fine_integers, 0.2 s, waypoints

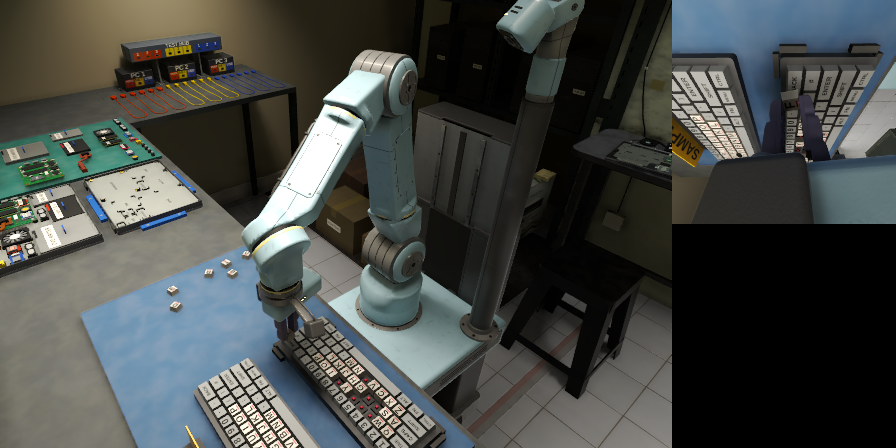R 410 86 932, -1 0 -100, -98 -22 1, 15. Camera 672 555 1508, -52 -65 -56, -79 62 1
41027,8648,93210,24445,-19590,-50,1471

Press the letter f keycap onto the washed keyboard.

39635,13694,93227,23758,-20427,-43,1200
